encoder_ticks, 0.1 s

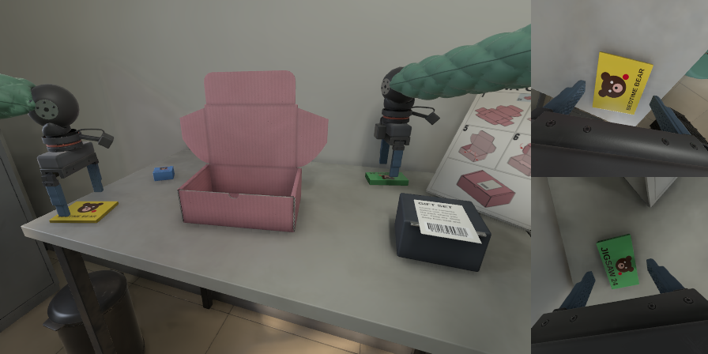R joints 86 35 -99 61 92 -78 107, 997 -332 46, 0 0 -100, -99 -17 0, 88. L joints 94 65 -113 117 82 -72 -24, 654 364 40, 0 0 -100, -97 -23 0, 110. Torso joints 656. Base. Camera 225 -213 321, 88 27 -39, 28 -96 -3
3022,2442,922,2744,3099,1162,3265,88,3120,2789,766,3382,2983,1224,1778,110,656,0,0,2048

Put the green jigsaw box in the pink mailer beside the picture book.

3001,2436,922,2734,3091,1181,3261,88,3099,2781,756,3373,2963,1247,1782,109,659,0,0,2048
